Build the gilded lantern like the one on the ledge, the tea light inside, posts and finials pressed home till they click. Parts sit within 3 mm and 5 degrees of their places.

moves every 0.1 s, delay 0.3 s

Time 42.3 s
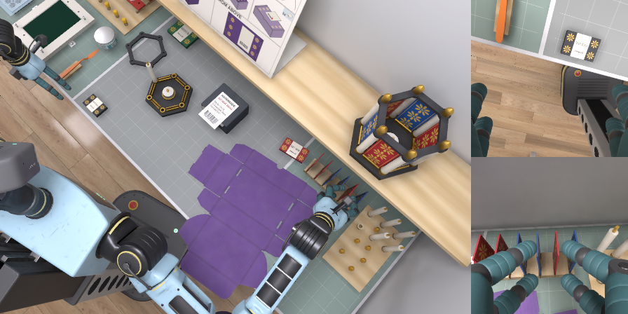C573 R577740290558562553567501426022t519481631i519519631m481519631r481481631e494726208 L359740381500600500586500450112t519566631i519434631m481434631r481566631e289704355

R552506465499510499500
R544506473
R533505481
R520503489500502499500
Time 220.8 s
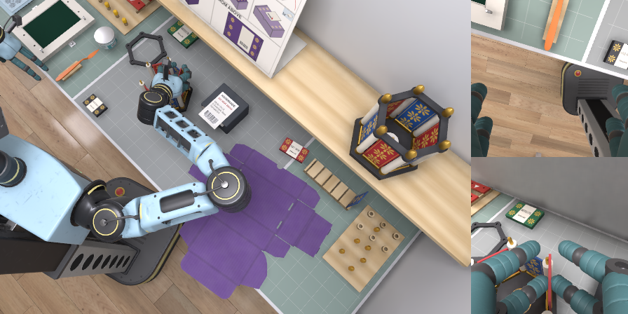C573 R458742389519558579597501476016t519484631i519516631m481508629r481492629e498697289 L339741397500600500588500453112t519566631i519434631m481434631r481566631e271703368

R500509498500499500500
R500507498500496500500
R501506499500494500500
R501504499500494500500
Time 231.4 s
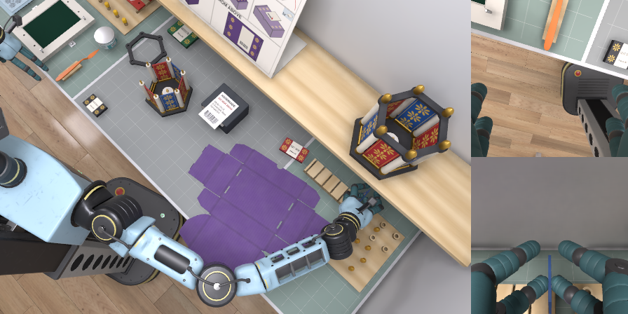C573 R595749296559553561572500431016t519484631i519516631m481508628r481493628e490715238 L339740397500600500588500453112t519566631i519434631m481434631r481566631e271703368

R451484484500498500500
R445480503500496500500
R443478522500495500500e471504476
R443479534500494500500e479501483
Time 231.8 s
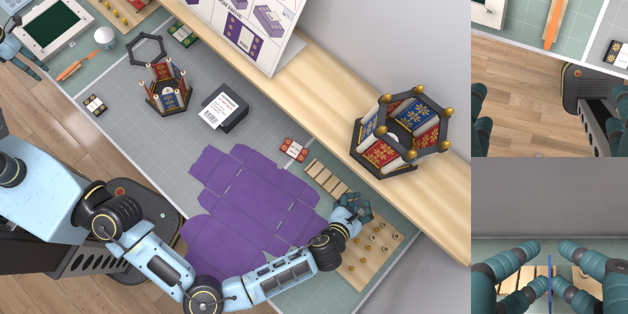C573 R585747289559553561572500431016t519484631i519516631m481508628r481493628e483720230 L339740397500600500588500453112t519566631i519434631m481434631r481566631e271704368

R445481542500494500500e486499489
R447483546500493501500e491495492
R448484548501493501500e496495496
R449484549501493501500e501496500
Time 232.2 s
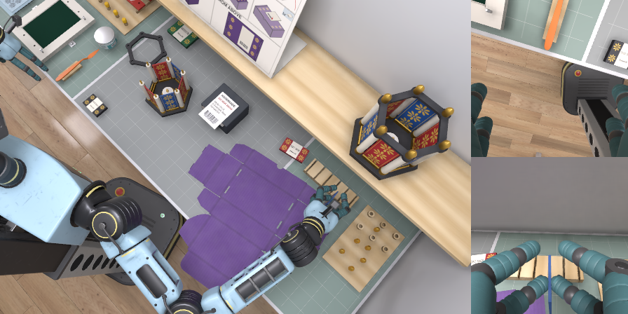C573 R565739297556553564575499434016t519484631i519516631m481508628r481493628e471722220 L339740397500600500588500453112t519566631i519434631m481434631r481566631e271703368

R449484550501494500500e505496503
R450485551500494500500e510494506
R450485551500494500500e514493509
R450485550500494501500e517493511
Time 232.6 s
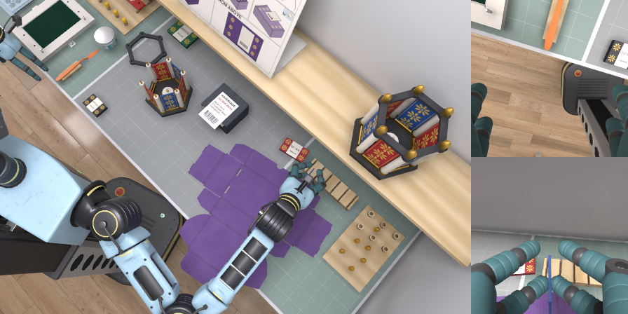C573 R551735310552553567579500439016t519484631i519516631m481508628r481493628e470720219 L339740397500600500588500453112t519566631i519434631m481434631r481566631e271703368

R451484549501494501500
R451484549501494500500
R451484549501494500500
R451484549500494500500
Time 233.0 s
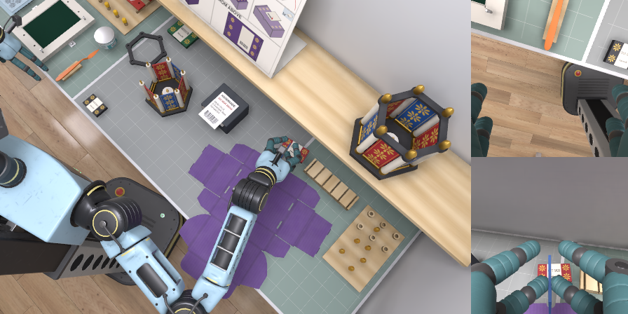C573 R533729329547553570583500444016t519484631i519516631m481508628r481493628e476718223 L339740397500600500588500453112t519566631i519434631m481434631r481566631e271703368

R451484548500494500500
R450484548500494500500
R449484547501494500500
R448484546501494500500
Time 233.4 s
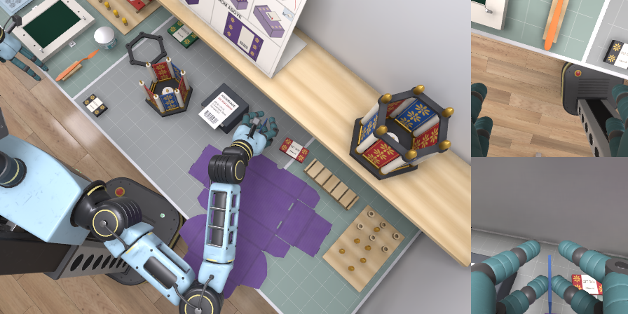C573 R517724346543553573586500450016t519484631i519516631m481508628r481493628e485713232 L339740397500600500588500453112t519566631i519434631m481434631r481566631e271703368

R446485544501494500500
R445485542500495500500
R443486538500495500500e517477555
R440487535500495500500e512474557
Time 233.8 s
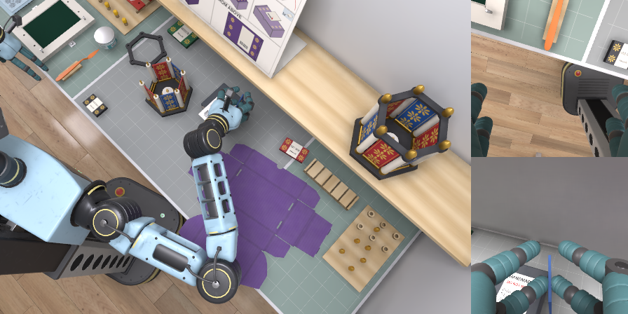C573 R503720360539553575589500454016t519484631i519516631m481508628r481493628e493708242 L339740397500600500588500453112t519566631i519434631m481434631r481566631e271703368

R438489532501494500500e506473557
R437490530501494500500e502473557
R436490528500494500500
R436491526500495500500
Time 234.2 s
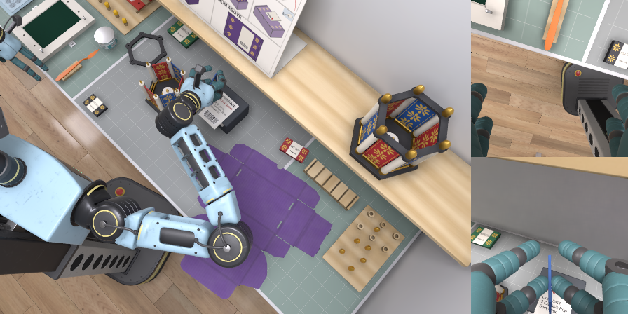C573 R481715374534553578592500460016t519484631i519516631m481508628r481493628e499699266 L339740397500600500588500453112t519566631i519434631m481434631r481566631e271703368

R435492525500494500500
R434493525501494500500
R434495524501494500500e476479559
R434498523501494500500e471481557
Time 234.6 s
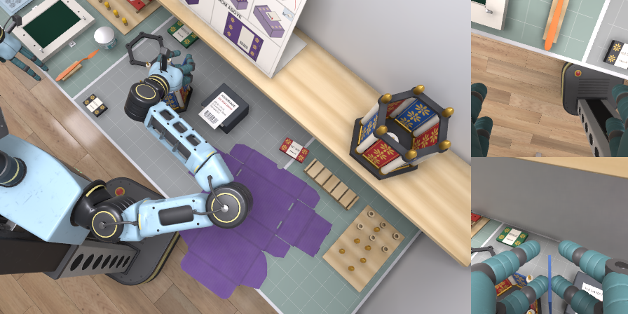C573 R460712384529553579594499465016t519484631i519516631m481508628r481493628e497690286 L339741397500600500588500453112t519566631i519434631m481434631r481566631e271703368

R437504522500494501500e469486553
R442509520500494501500
R456515514500495501500
R470517508
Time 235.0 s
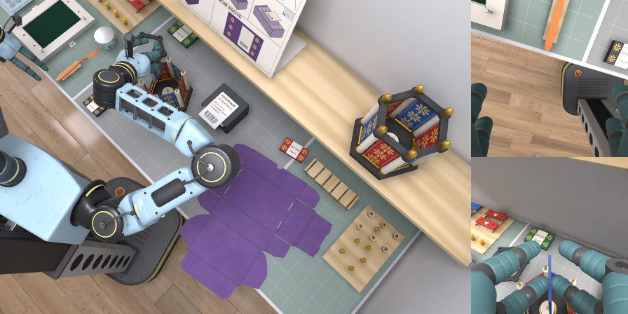C573 R439712392525553581596499471016t519484631i519516631m481508628r481493628e489684305 L339741397500600500588500453112t519566631i519434631m481434631r481566631e271703368

R485513503501498500500
hold
hold
hold
